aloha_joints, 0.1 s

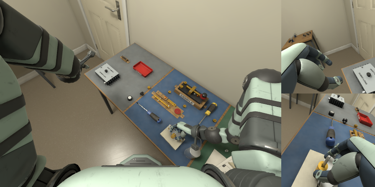R joints 95 27 -17 123 -64 15 -74, 290 -181 58, -22 40 -89, 87 49 0, 18, tips 13 18 105, 12 61 106, 6 36 60, -8 34 55. L joints 151 -7 -1 127 20 27 70, 540 262 329, 53 -19 -83, -56 -81 -18, 18, tips 13 -18 105, 13 -61 106, 6 -37 62, -9 -34 55. Torso joints 830. Base. Head 0 58. Camera 123 -1 747, 53 0 -85, 0 -100 0
[2.635, -0.115, -0.011, 2.223, 0.355, 0.464, 1.217, 0.22, 0.013, -0.018, 0.105, 0.013, -0.061, 0.106, 0.006, -0.037, 0.062, -0.009, -0.034, 0.055, 1.657, 0.463, -0.303, 2.145, -1.109, 0.258, -1.291, 0.22, 0.013, 0.018, 0.105, 0.012, 0.061, 0.106, 0.006, 0.036, 0.060, -0.008, 0.034, 0.055, 0.830, 0.000, 0.000, 0.000, 0.001, 1.013]

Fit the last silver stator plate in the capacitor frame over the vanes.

[2.634, -0.114, -0.011, 2.223, 0.355, 0.465, 1.217, 0.22, 0.013, -0.018, 0.105, 0.012, -0.061, 0.105, 0.006, -0.037, 0.062, -0.009, -0.034, 0.055, 1.728, 0.448, -0.343, 2.196, -1.104, 0.226, -1.299, 0.22, 0.013, 0.018, 0.105, 0.012, 0.061, 0.105, 0.006, 0.036, 0.061, -0.008, 0.034, 0.055, 0.830, 0.000, 0.000, 0.000, -0.002, 1.011]
